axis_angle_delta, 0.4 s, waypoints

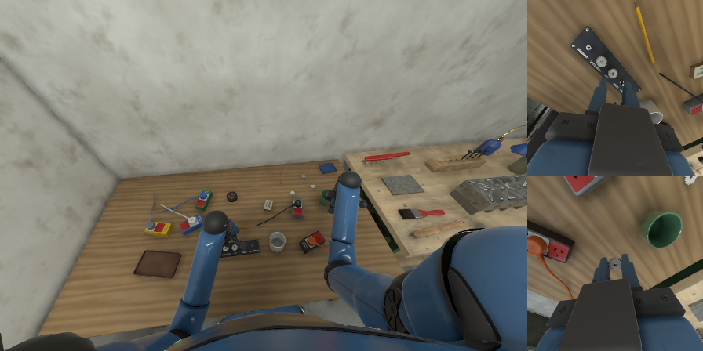R 482 -387 112, 7 -3 -100, 85 -51 8, 25. L 399 85 111, 13 -6 -99, 60 -79 12, 30. Base. Camera 108 -9 831, 65 -10 -75, -15 -99 0

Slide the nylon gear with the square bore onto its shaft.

right position: 0.0 -0.1 0.0; gripper: 0.0
left position: 0.0 -0.1 0.0; rotation: 0.86 -0.50 -0.06 0.1; gripper: 2.9
base: -0.8 -3.1 9.6
